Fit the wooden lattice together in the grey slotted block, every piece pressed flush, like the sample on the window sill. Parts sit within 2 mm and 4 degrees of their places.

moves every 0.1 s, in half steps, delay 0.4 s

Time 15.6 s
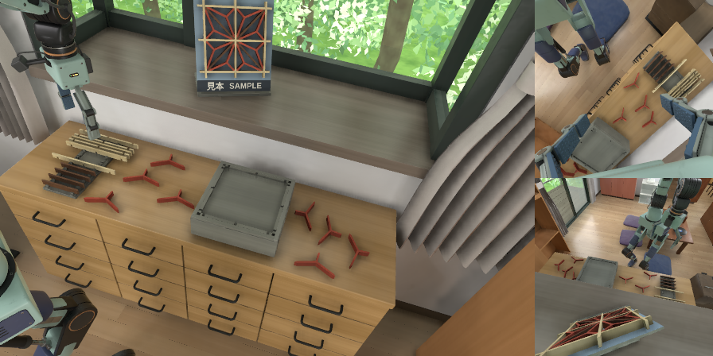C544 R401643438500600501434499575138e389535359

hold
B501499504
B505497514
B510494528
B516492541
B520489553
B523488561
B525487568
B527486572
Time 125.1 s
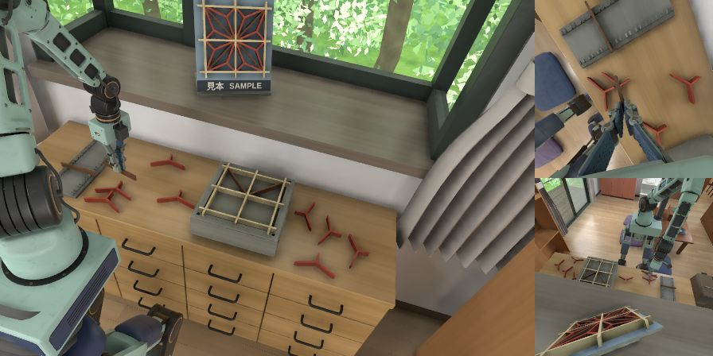C544 R414699460500600500550500586005e390557414

R602490474499516498500
R600490474499514498500
R599490472499514498500
R601490472499514498500
R601490472499514498500
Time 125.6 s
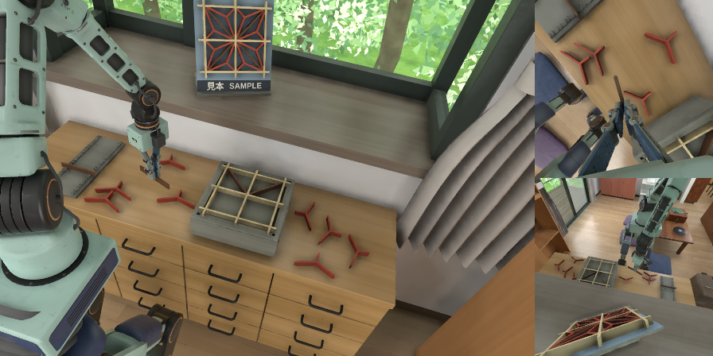C544 R442696453501600500562500578005e405555415

R601490472499514498500
R601490472499514498500
R602490474499516498500
R603490471499516498500
R603490471499514498500
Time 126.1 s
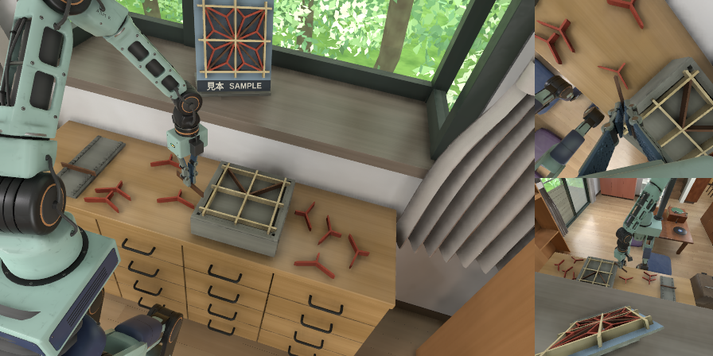C544 R467694446501600499571500570005e417556416

R603488471501514497500
R601490472501514497500
R599494472499514498500
R583516477499512498500
R562538483501510497500
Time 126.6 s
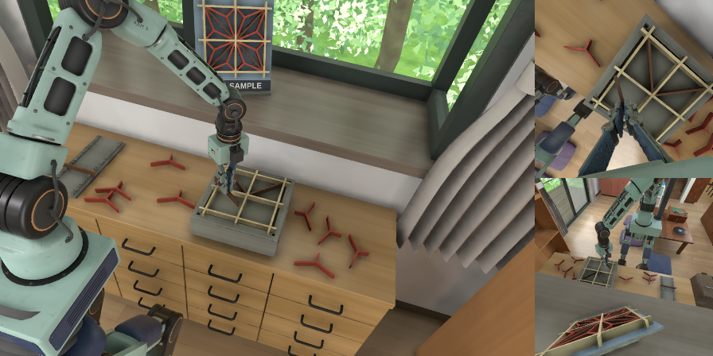C544 R498691438502600498581500558005e435562417

R533540491
R509530496
R500518500
hold
hold
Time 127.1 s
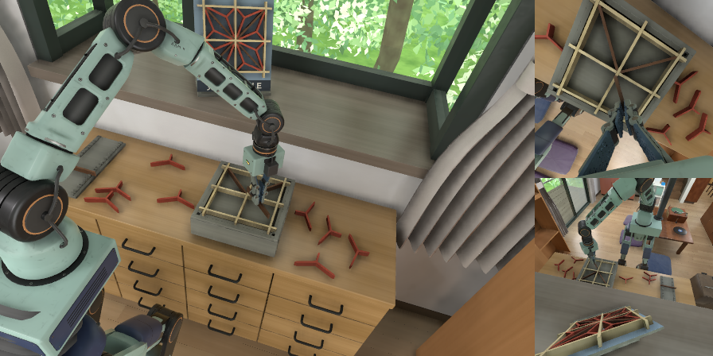C544 R518696432502600498587499550005e449571418

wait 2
R500502500
R502506499
R502510499
R500512500498500501500
R498510501
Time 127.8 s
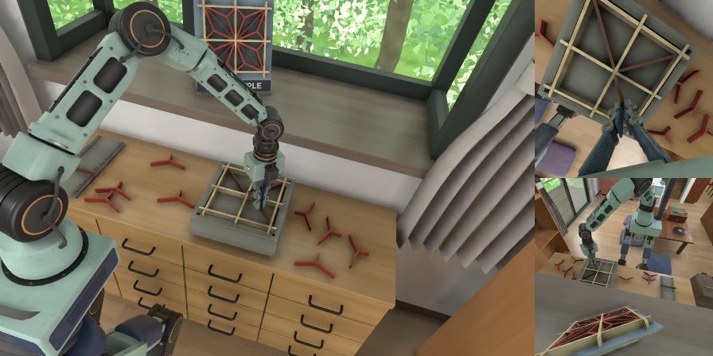C544 R518699432503600498586498550005e449573418

R497506503
R497502503
R499502503504500500500
R500506500506500504500
R502508499506500504500
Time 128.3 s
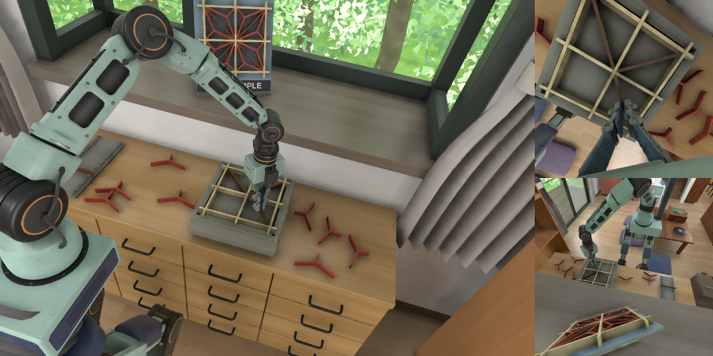C544 R518701433503600497586499550005e450574419

R501510497
R502512499
R500512500
R500510500
R500508500
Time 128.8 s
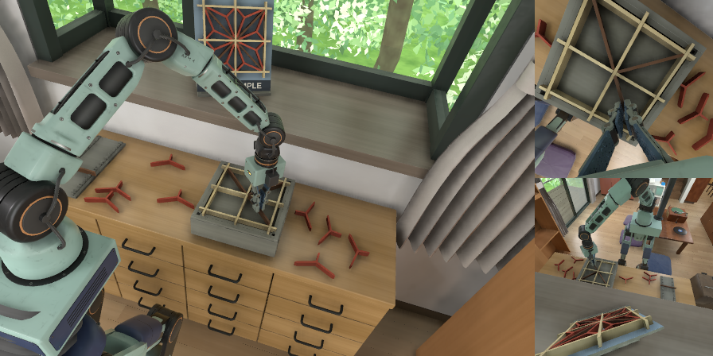C544 R518703432501600501587499550005e453574418

R500508500
R502506499
hold
hold
R500500500500500500500
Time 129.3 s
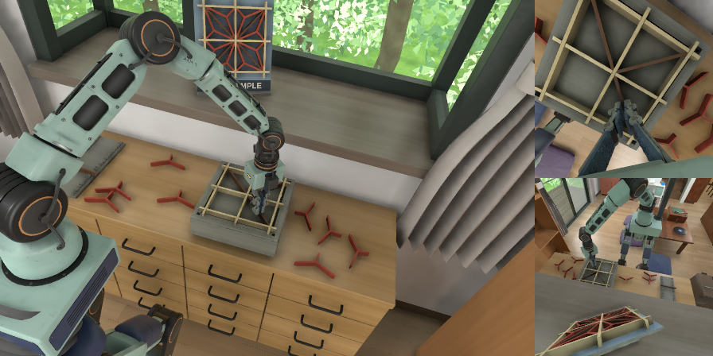C544 R518705432501600501586499550005e454576418

hold
hold
hold
R500500500500500500512
hold
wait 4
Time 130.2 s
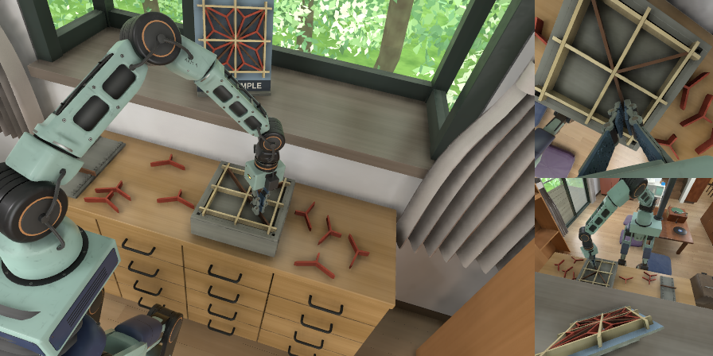C544 R518705432500600501586499550009e454576418

R500482500
R494464500
R471454508500498500500
R443456519500492500500
R419474529500488500500
R407494532498486501500
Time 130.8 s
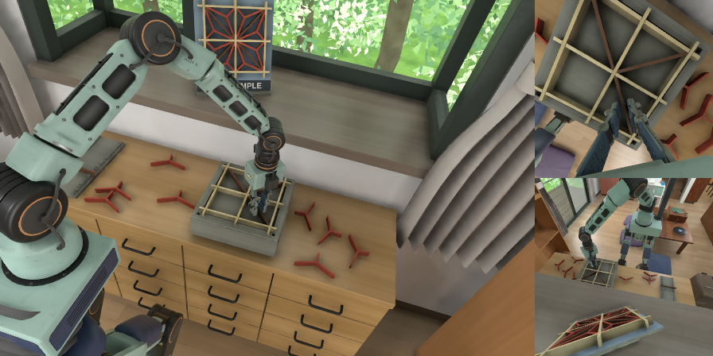C544 R518703432501600501586499550018e452573417

R401504532498486501500
R397506533498486501500
R400506535500484500500
R401506534501484502500
R401504532499486503500
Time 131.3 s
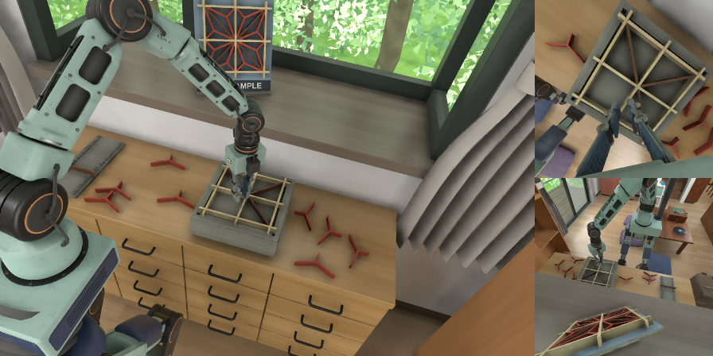C544 R499696439501600501581499558018e437563417

R399506533498486501500
R401504532500486500500
R403504531501486502500
R403504533501486502500
R401506534500486500500
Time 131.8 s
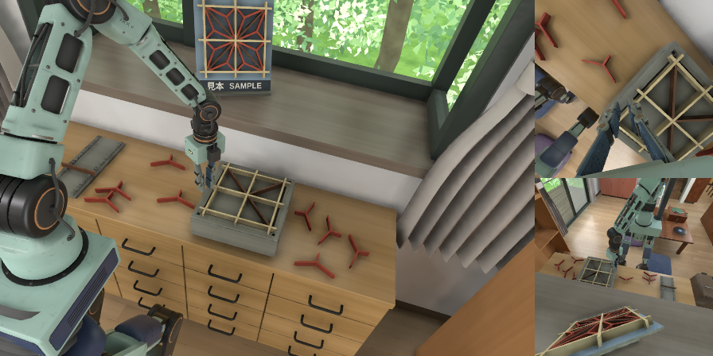C544 R471697447501600501572499569018e421558417

R399506533498484501500
R401504532499484503500
R400504535501486502500
R403504531500486500500
R399506533500484500500
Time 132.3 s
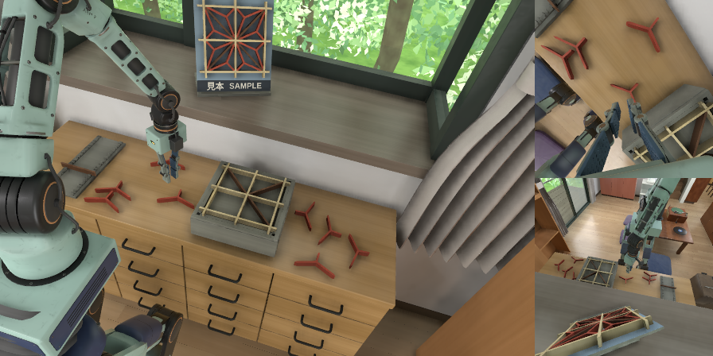C544 R443698456501600501562499578018e406557417

R401506534501486502500
R401506532501486502500
R401504534500486500500
R401504534500486500500
R399504533501484502500
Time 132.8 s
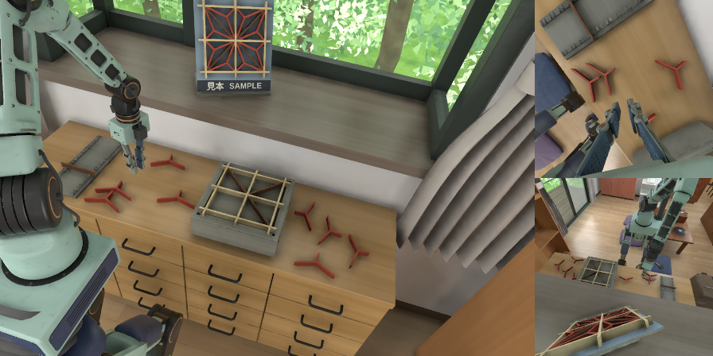C544 R416700465500600501550499586018e391559417

R401504534503484501500
R403506533500486500500e447528498
R403514533500486500500e447536502
R411524530501488502500
R436544522501490502500
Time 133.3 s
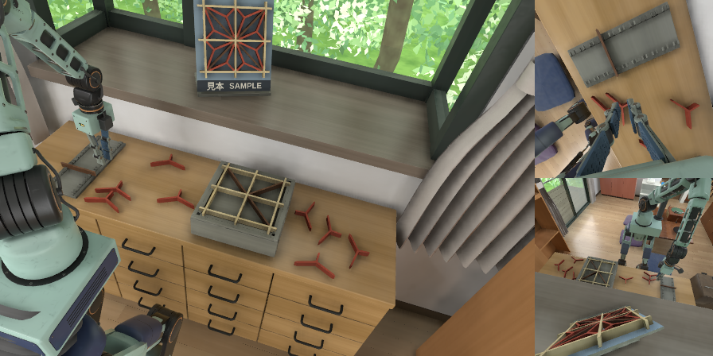C544 R388701473500600501538499593018e377565416

R461558516503494501500
R481554508
R494536502
R503518501
hold
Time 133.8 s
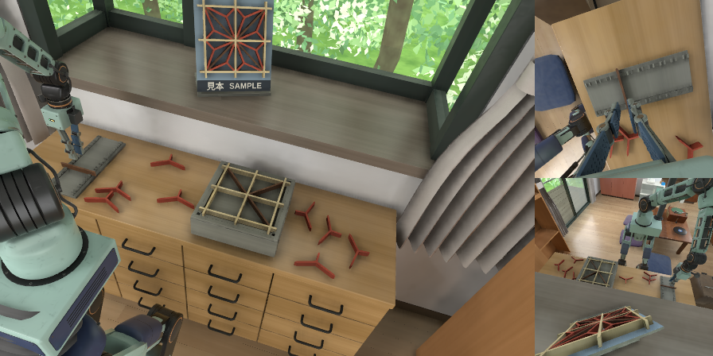C544 R366709481500600501527500596018e366577419

hold
hold
hold
R500512500
R498522501
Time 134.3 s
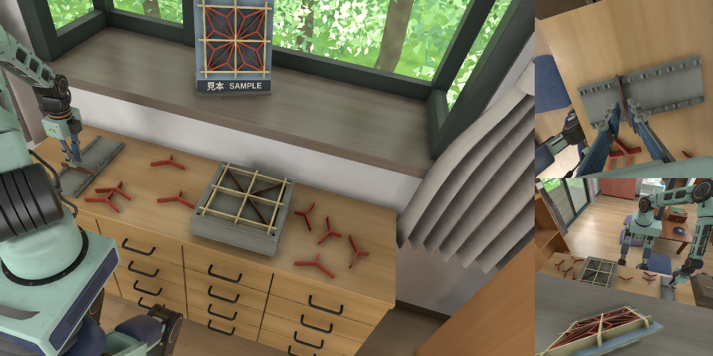C544 R364715481499600502527499596018e366580421

R498526501
R500524500
R500518500
R500510500
R500504500
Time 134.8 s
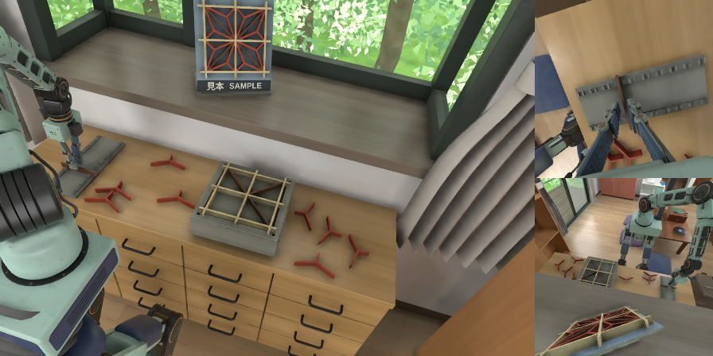C544 R364718481499600502527499596018e365581422

R500502500
R500500500500498500482
R500500500
R500500500500500500500
hold
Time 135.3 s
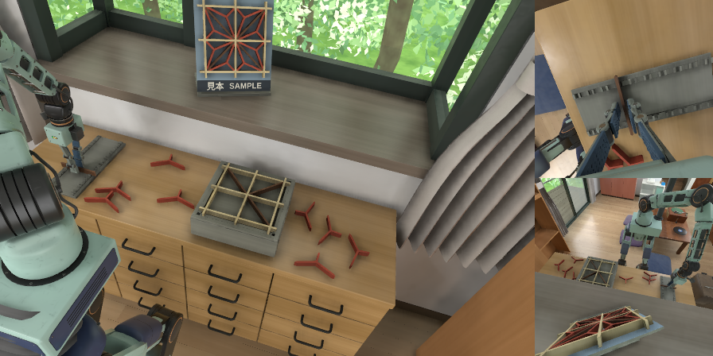C544 R364722481499600502527499596018e365584423

hold
hold
hold
hold
R500480500
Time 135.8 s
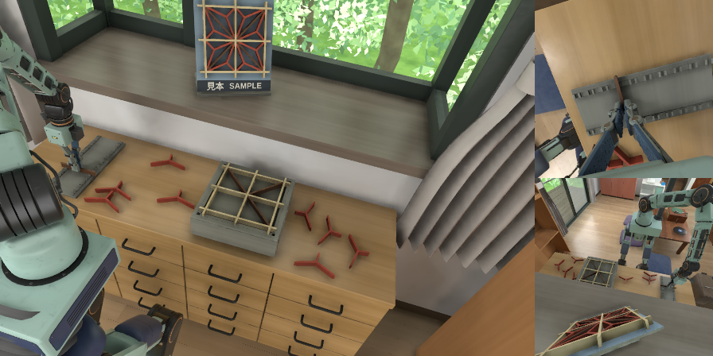C544 R364722481499600502527499596005e365584423

R504458498
R517438493500498500500
R537432485499494498500
R564448478499488498500
R587470471499484498500
R597484467497482499500
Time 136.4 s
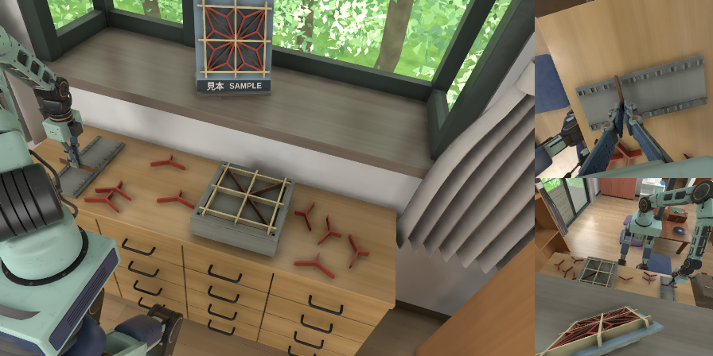C544 R366714481499600502526498597005e367578420

R599486466499482498500
R597486467499484498500
R597486467499484498500
R599486466499482498500
R596486465499482498500
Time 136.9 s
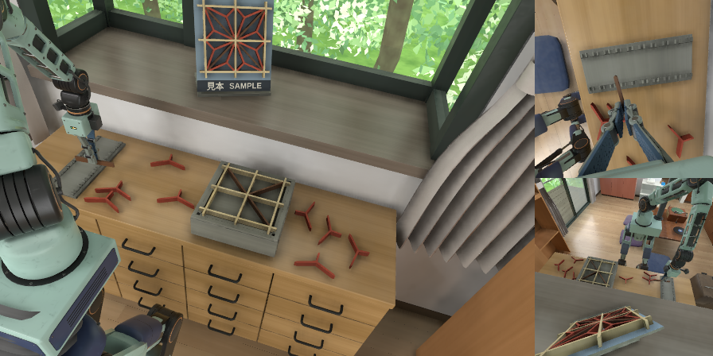C544 R388705473500600502512498599005e380565418

R598486464499482498500
R599486466499484498500
R597486467499484498500
R599486466499482498500
R599484466499482498500
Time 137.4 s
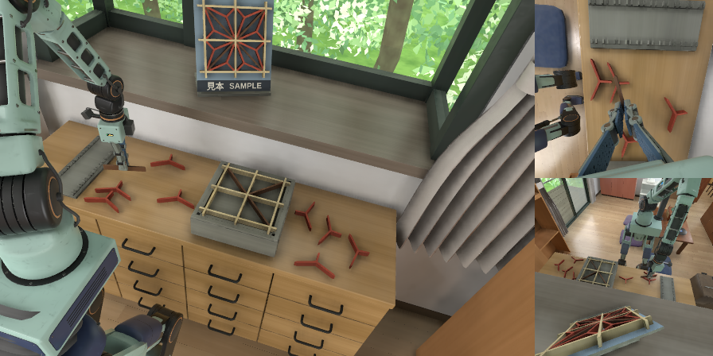C544 R416701464501600502495498600005e398557416

R597486467499484498500
R597486467499484498500
R599486466499482498500
R599484466499482498500
R599484466499482498500
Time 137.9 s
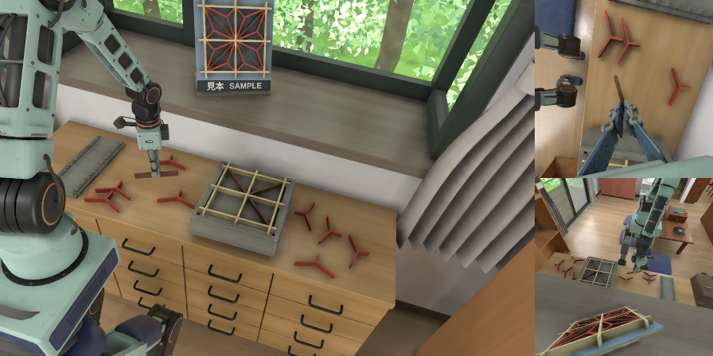C544 R442697456502600502479498598005e415553412

R597486467499484498500
R597486469498484496500
R597486467499482498500
R595490468499482498500
R578512474501488497500
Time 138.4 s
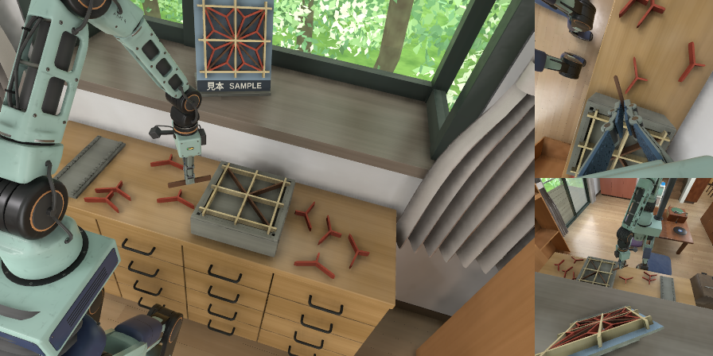C544 R470693447503600502463499593005e431552407

R560536482501492497500
R533540491499494498500
R510530498
R500516500
hold
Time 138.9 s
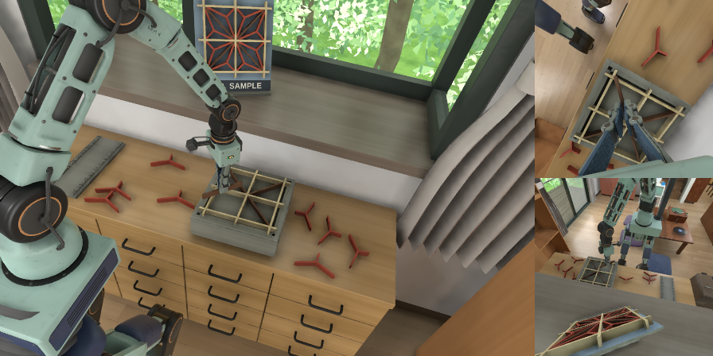C544 R493694439504600502451500587005e445556404

hold
hold
hold
R499500503
hold
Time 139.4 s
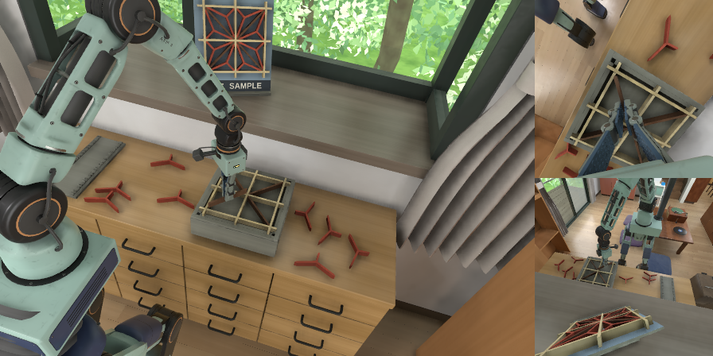C544 R494699439504600502450501586005e448558406

R499504503
R500506500
R500508500
R500510500
R498510501
R495506498
hold
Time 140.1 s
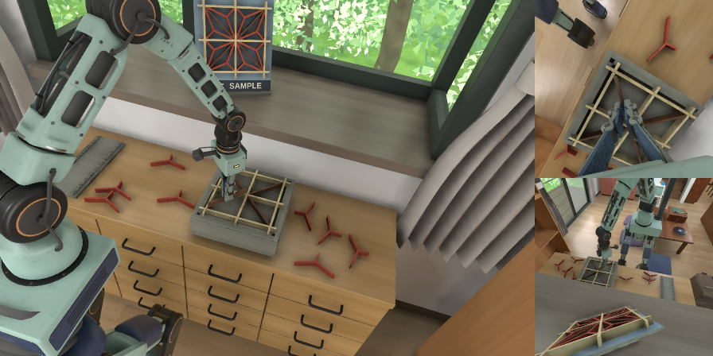C544 R494699439504600502450501586005e448559407

R498502501499500503500
R501506502498500505500
R503510501496500506500
R502510499
R503510501
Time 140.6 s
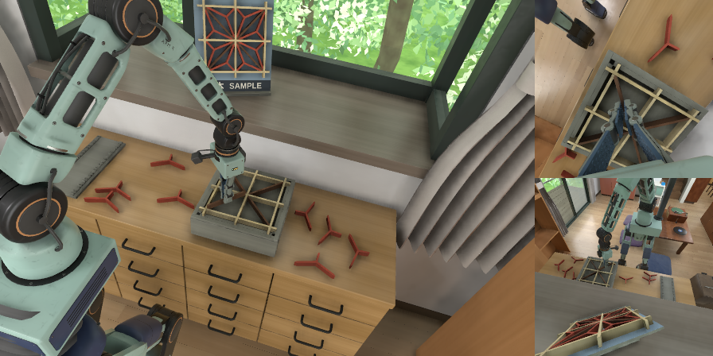C544 R493701439504600502450501586005e448560407

R503510501
R501512502
R501510502
R501508502
R500506500
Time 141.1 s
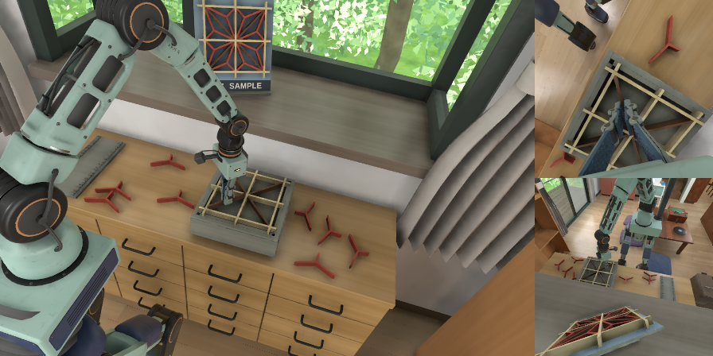C544 R493703439501600499450501586005e450562409

hold
hold
R500500500500500500500
hold
hold
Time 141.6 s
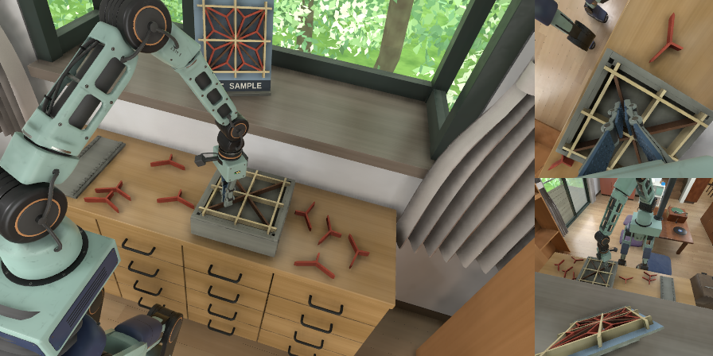C544 R494705439500600499450501587005e451564409

hold
R500500500500500500512
hold
hold
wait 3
R500482500
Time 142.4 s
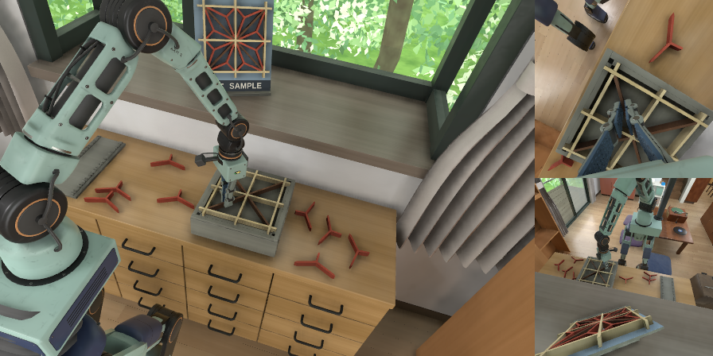C544 R494705439500600499450501587017e451564409

R504464498500498500500
R524452490500492500500
R549454478500486500500
R573472468500480500500
R586492463500476500500
R593502458500474500500
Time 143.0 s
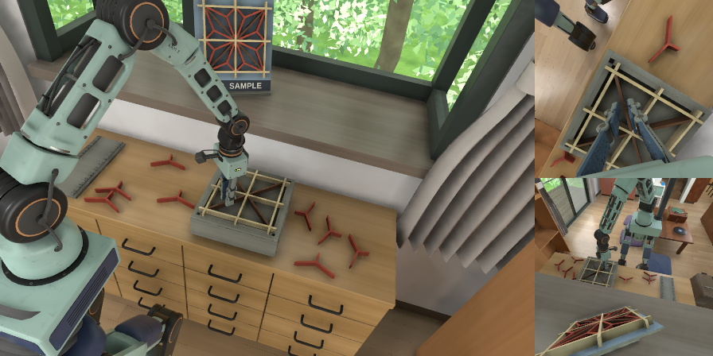C544 R494700439500600499449501586018e450560406

R595502457500472500500
R591502458501472502500
R591504458502474499500
R595504457502474499500
R594502460500474500500
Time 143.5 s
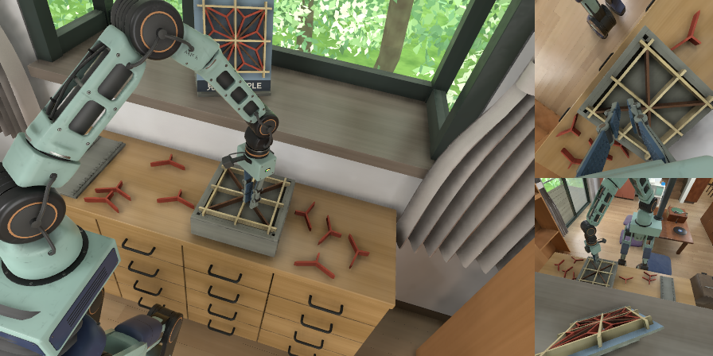C544 R516695429500600499432501573018e463564398

R594502460500474500500
R593504458502474499500
R589516459502474499500
R584528463501476497500
R568548470501482497500
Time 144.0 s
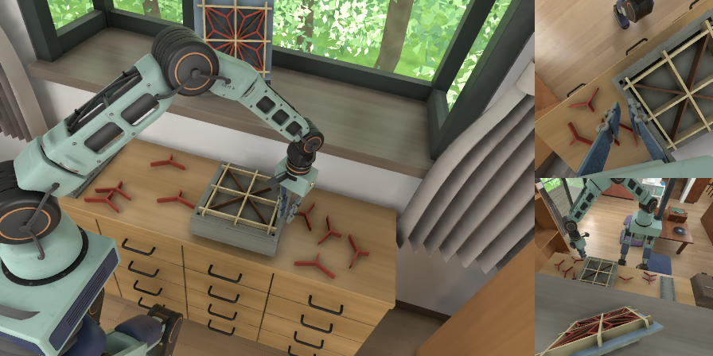C544 R542696419499600499415500553018e478576390

R548564480501486497500
R529574490
R513572495499496498500
R504554498
R503534501
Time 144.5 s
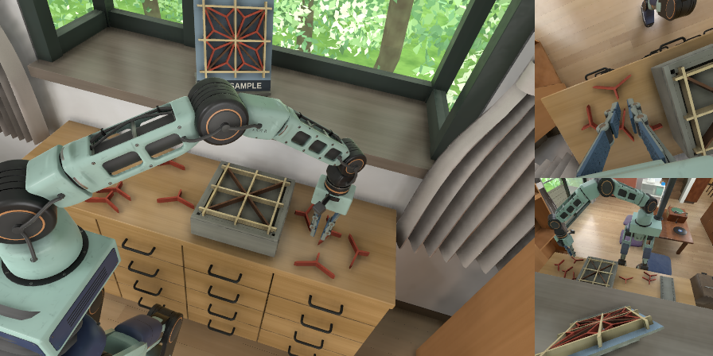C544 R564704409499600500406499534018e491596384

R501514502
hold
hold
R500500500
hold
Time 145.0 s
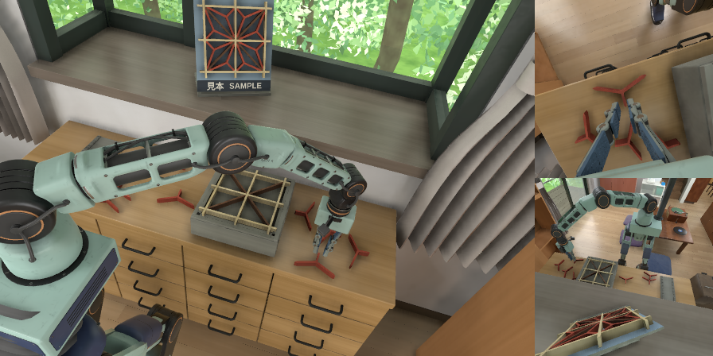C544 R567718408500600500405500531018e493606384

hold
R498512494502502499500
R494522492
R494526492
R498526494
R499520498
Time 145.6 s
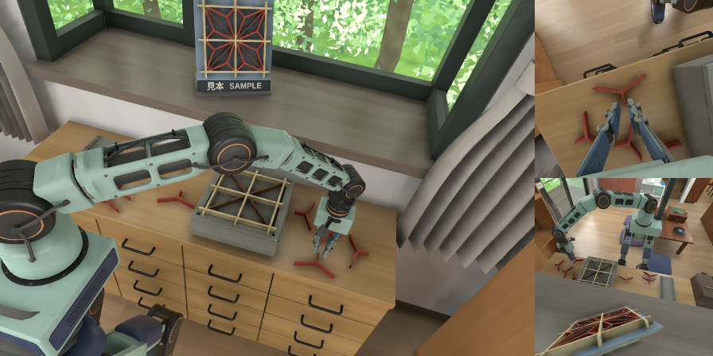C544 R566720408500600500405500532018e493606384

R500510500
R500504500
hold
hold
R500500500499500498482
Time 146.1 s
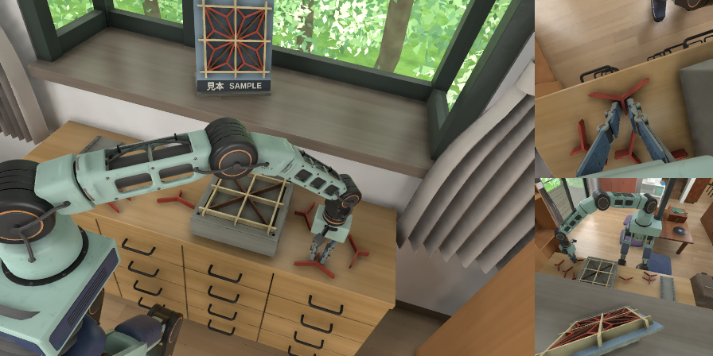C544 R566725407500600501405500532018e494608383

hold
hold
hold
hold
hold
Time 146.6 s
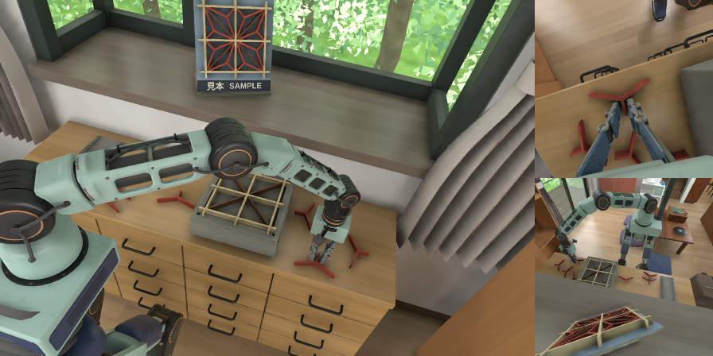C544 R565725407501600500405501532010e494608383

hold
hold
R500478500
R500452500
R500422500
R496406502
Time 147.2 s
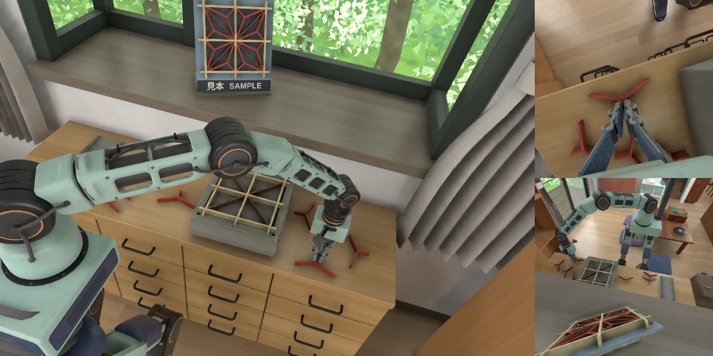C544 R565725407501600500405501532005e494608383

R488396507501504502500
R478396515501512502500
R459418532498522501500
R442442549498532501500
R433468558498536501500
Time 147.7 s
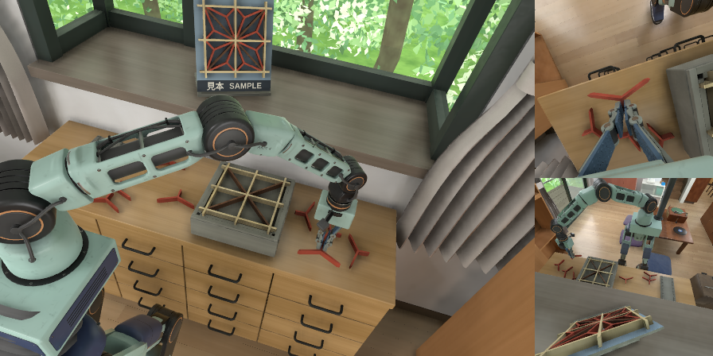C544 R565704407502600501406501533005e490592382

R431486558498538501500
R430496561500538500500
R434496560499538498500
R432496560499538498500
R431500558500536500500
